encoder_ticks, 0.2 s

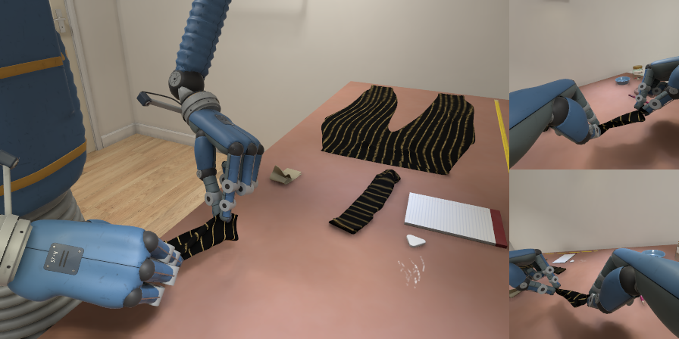R joints 95 41 40 117 -35 34 -2, 597 -47 96, 3 71 -70, 99 9 14, 0, tips 26 60 199, 30 84 201, 11 72 101, -19 69 90. L joints 113 25 18 126 -19 54 -9, 599 129 99, 20 -40 -89, -96 10 -26, 0, tips 25 -61 198, 31 -84 200, 11 -72 101, -18 -69 90. Torso joints 298. Camera 952 -403 521, -42 78 -46, 88 47 0
3126,2512,2506,3375,1652,2431,2026,0,26,60,199,30,84,201,11,72,101,-19,69,90,3336,2328,2250,3483,1827,2659,1944,0,25,-61,198,31,-84,200,11,-72,101,-18,-69,90,298

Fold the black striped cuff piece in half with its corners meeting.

3127,2513,2505,3375,1653,2430,2026,0,28,81,192,34,65,194,11,71,101,-19,68,91,3337,2328,2249,3484,1827,2659,1944,0,27,-76,194,33,-68,195,11,-71,102,-18,-69,90,298
